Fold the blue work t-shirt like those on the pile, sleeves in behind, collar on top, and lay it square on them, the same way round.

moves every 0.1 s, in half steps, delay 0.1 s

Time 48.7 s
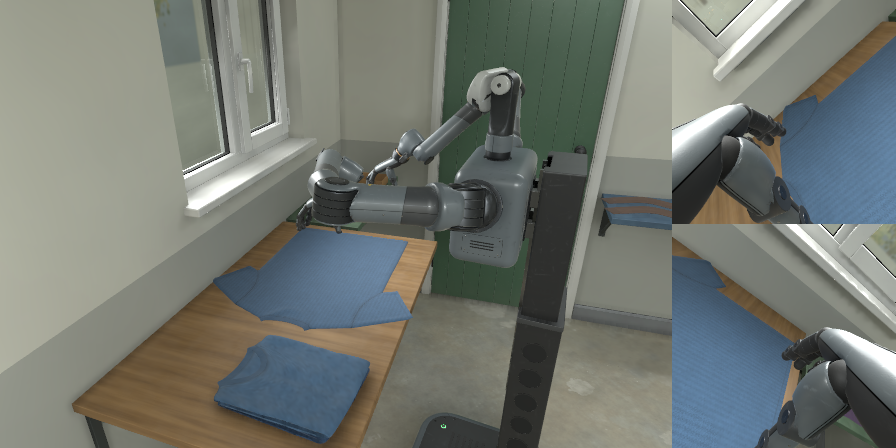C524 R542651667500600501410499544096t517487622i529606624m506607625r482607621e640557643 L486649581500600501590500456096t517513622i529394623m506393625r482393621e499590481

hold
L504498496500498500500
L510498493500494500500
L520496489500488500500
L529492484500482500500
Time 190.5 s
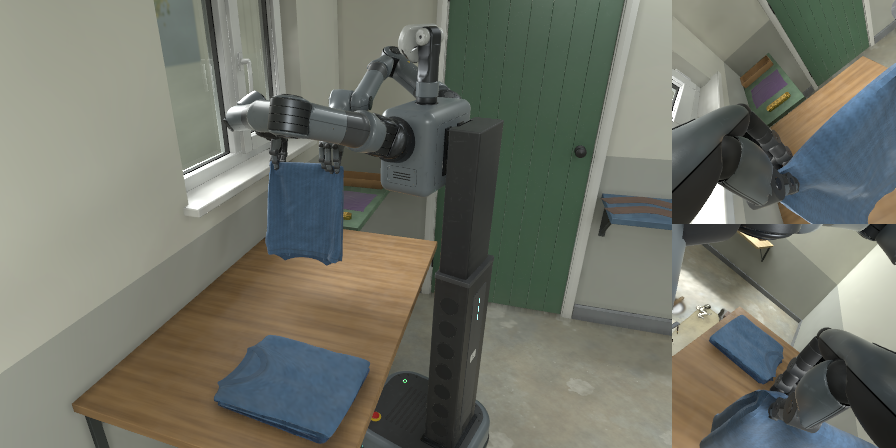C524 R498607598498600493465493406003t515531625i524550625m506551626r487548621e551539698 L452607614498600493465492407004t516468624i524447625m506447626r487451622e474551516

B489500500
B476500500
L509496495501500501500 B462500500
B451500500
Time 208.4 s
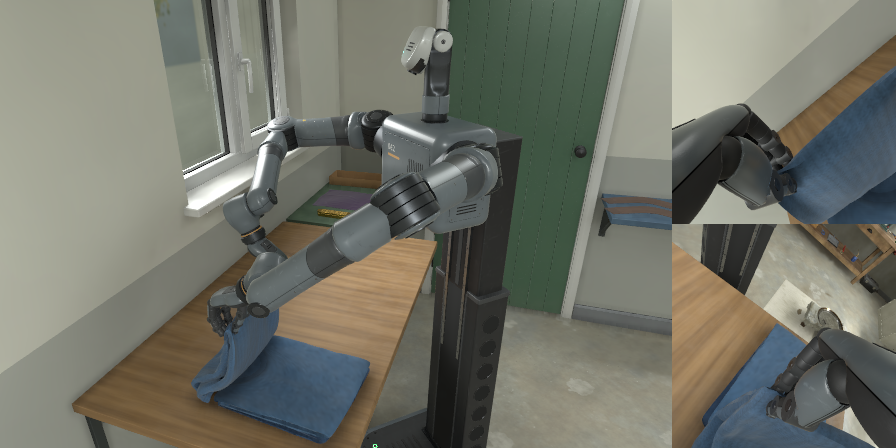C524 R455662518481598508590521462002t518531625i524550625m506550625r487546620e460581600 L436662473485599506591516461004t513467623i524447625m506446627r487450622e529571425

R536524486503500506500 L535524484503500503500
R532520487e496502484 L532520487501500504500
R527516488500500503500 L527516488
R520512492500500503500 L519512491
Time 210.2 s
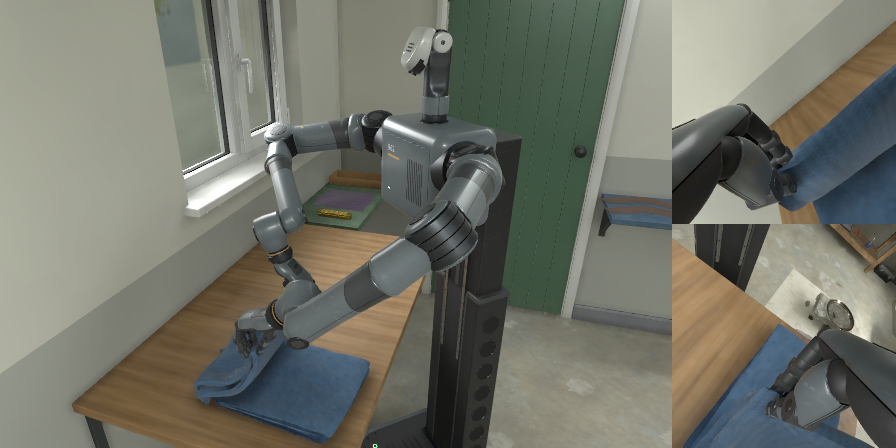C524 R469673511473596512588529462002t518531625i524550625m506550625r487546620e459585594 L450673467480598508590521462004t514467623i524447625m506446627r487449622e542580417

R537526484501500507500 L534528487501500504500
R537526484503500506500 L536526486503500503500
R537528487503500506500 L536526486503500503500
R536526486501500507500 L536526486501500504500
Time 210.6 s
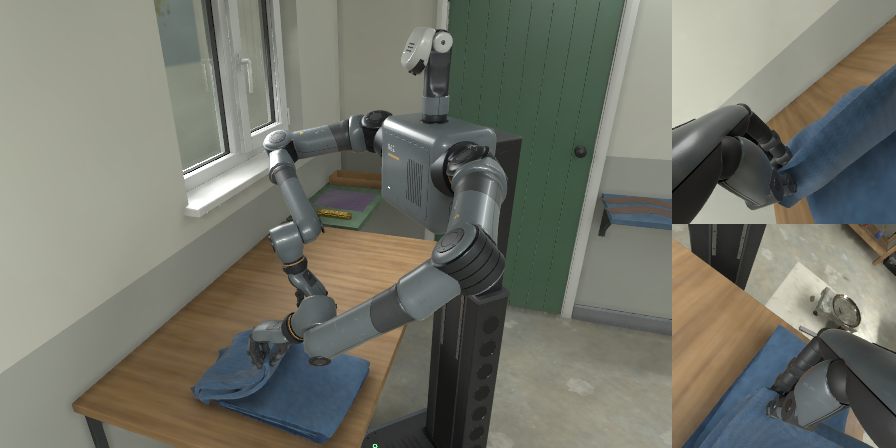C524 R477679508469594514586534463002t518531625i524550625m506550625r487546620e459588588 L458679464478597509589524462004t514467623i524447625m506446627r487449622e553590414

R536526486501500507500 L536526486503500506500
R536526486504500507500 L536526486
R539526486504500507500 L537526484501500504500
R537524484501500507500 L536524486503500506500
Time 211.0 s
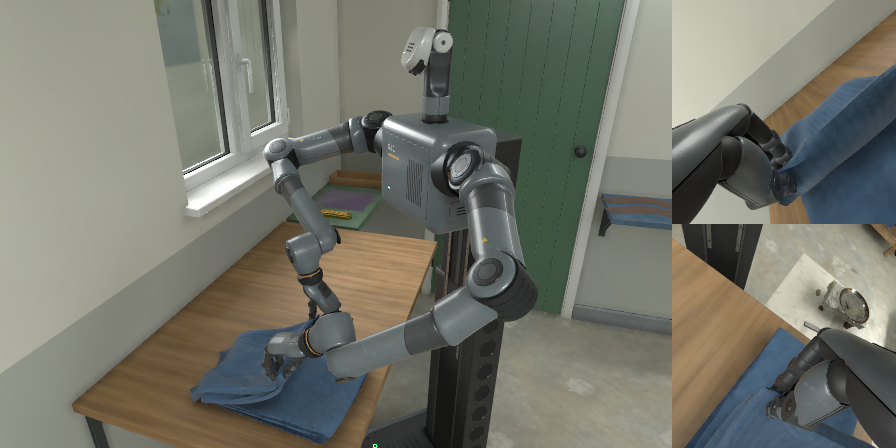C524 R485685505464592516584539464002t518531625i524550625m506550625r487546620e460593582 L465684460475596510588527462004t514467623i524447625m506446627r487449622e568603414

R537524484501500507500 L537526484
R537524484503500506500 L537526484501500504500
R536526486503500506500 L536526486501500504500
R536526486501498507500 L537526484501498504500
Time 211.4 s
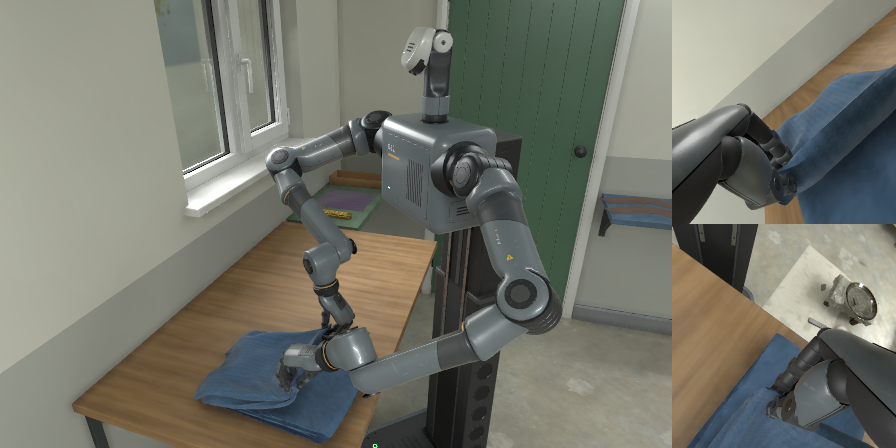C524 R493690501460590518582544464002t518531625i524550625m506550625r488546620e462598574 L474690457472595512587530462004t514467623i524447625m506446627r487449622e583615419

R537524484501498507500e514518462 L535524484501498504500
R539524486504500507500 L536524486501500504500
R537524484504500507500 L536524486503500506500
R537524484502500509500 L536524486503500506500
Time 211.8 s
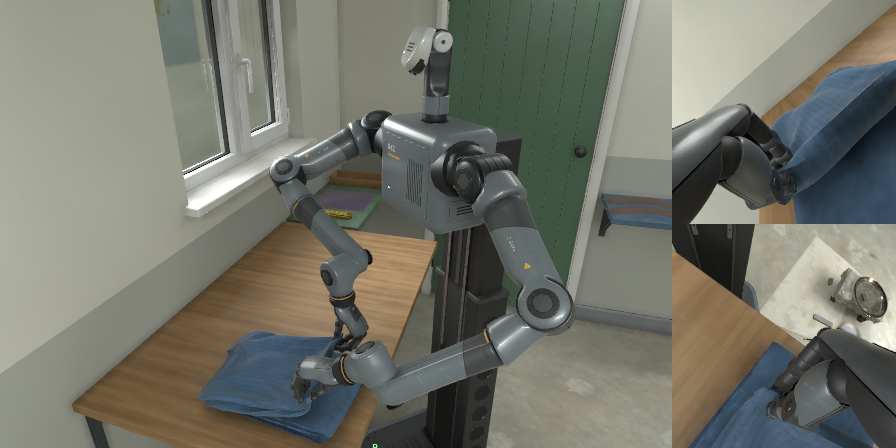C524 R501696498455587520580550466002t518531625i524550625m506550625r488546620e465603566 L481696454469594513586534463004t514467623i524447625m506446627r487449622e594622427

R533520486502500509500 L533522486501500504500
R529516490502500509500 L527518488501500504500
R519512494503500506500 L517512492
R512508495501500504500 L512508495
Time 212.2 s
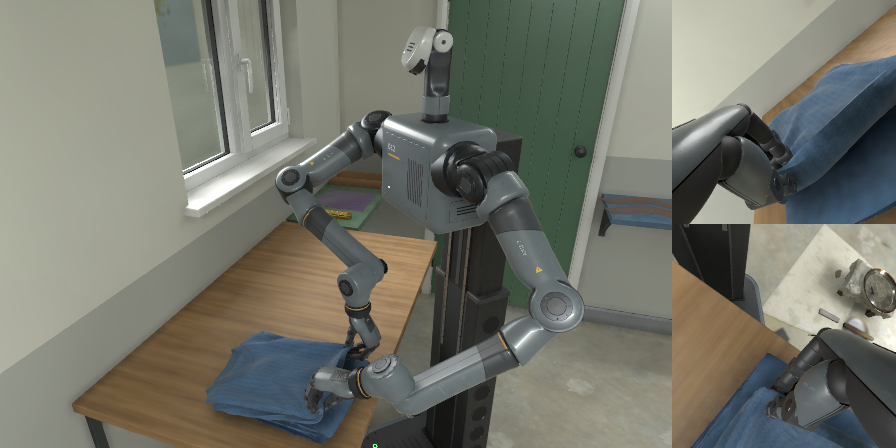C524 R507700495449583522577555467002t518531625i524550625m506549625r488546620e469607558 L488700451466593514585537463004t514467623i524447625m506446627r487449622e603628435

R506504497 L506504497
hold
hold
hold
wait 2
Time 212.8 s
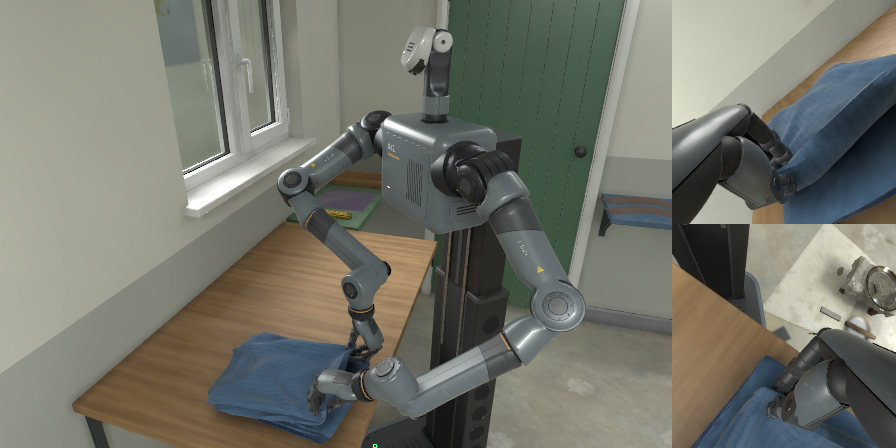C524 R508701495448583522576556467002t518531625i524550625m506549625r488546620e471608557 L489701450466593514585537463004t514467623i524447625m506446627r487449622e604629436

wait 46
R506502497 L504502499501500501500
R510506496501500504500 L510504496501500504500
R519508494503500506500 L517508492503500506500
R524510491504500507500 L525512488504500507500
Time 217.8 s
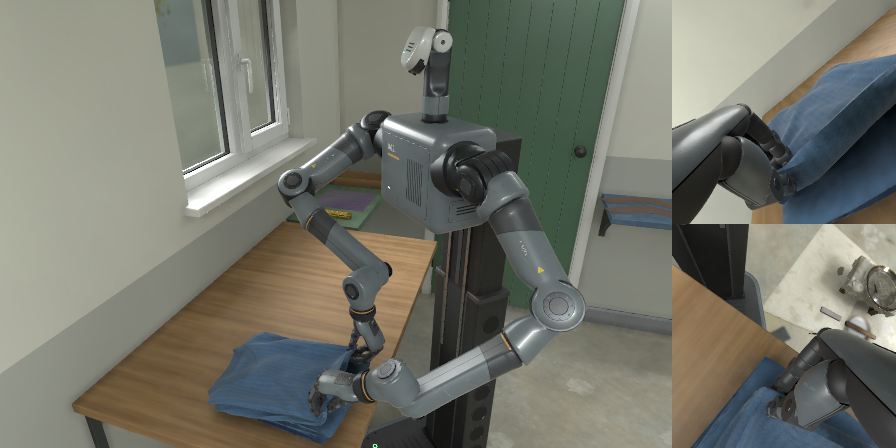C524 R509702494447582522575557468002t518531625i524550625m506549625r488546620e472609556 L490701450464592515585539463004t514467623i524447625m506446627r487449622e605630438

R527512488504500510500 L527514488504500507500
R526514490504500510500 L526512490503500506500
R520510492501500507500 L520510492501500504500
R512506495501500504500 L513508496501500504500
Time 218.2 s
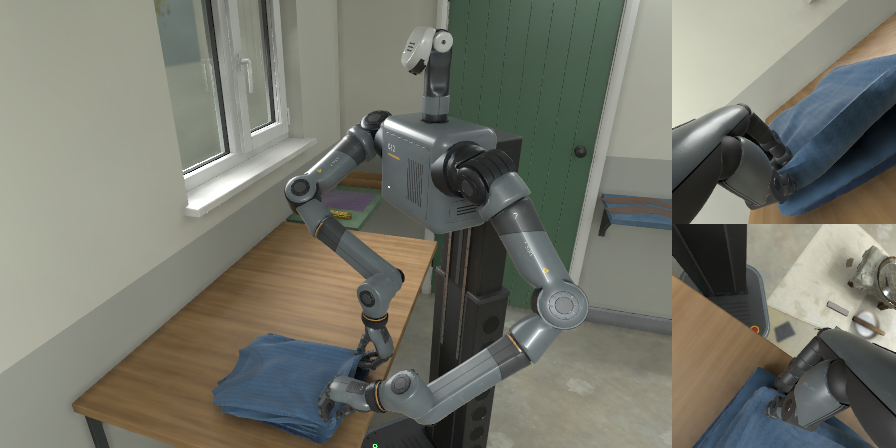C524 R514704492442578525571563469002t518531625i524550625m506549625r488546620e477612549 L495704448460590517582544464004t514467623i524447625m506446627r487449622e609632444

L506504497r501507496
L501502499
hold
Lr500505498
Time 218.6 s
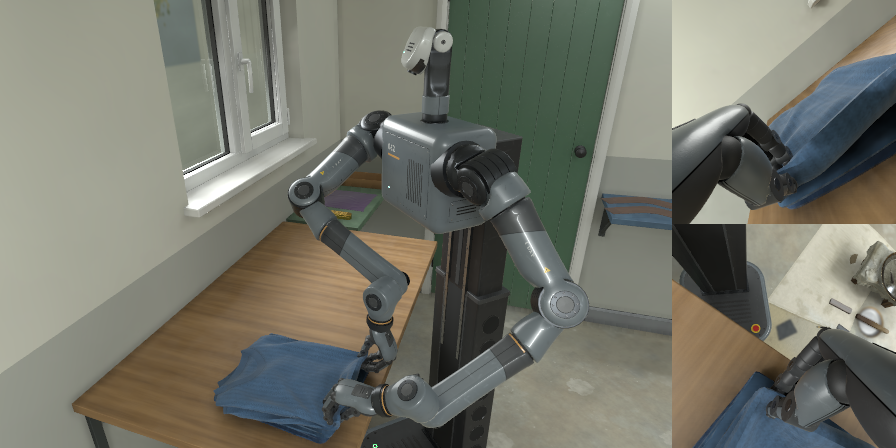C524 R516705492441577525570564470002t518531625i524550625m506549625r488546620e478613548 L496705447458589518581546465004t514467623i524447625m506446627r487451621e610633446

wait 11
R503500500
hold
hold
R500500500
